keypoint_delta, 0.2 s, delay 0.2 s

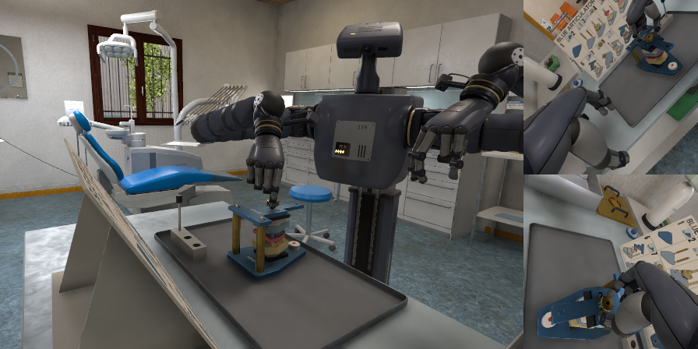R 29 187 655, 0 100 -1, -3 -1 -100, 14, tips 16 26 125, 15 67 126, 6 45 70, -10 42 61, -22 41 56. L 320 103 567, 0 100 0, 93 0 36, 68, tips 15 -5 125, 24 -88 125, 6 -88 126, -10 -40 66, -22 -39 59. Camera 330, 1 20 98, 100 -3 0

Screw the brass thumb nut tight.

R500500500500500491501500508t482507500i516494500m500500499r500500500l500500499 L500500500505500501496500498t500500500i500500500m500499500r500500500l500500499
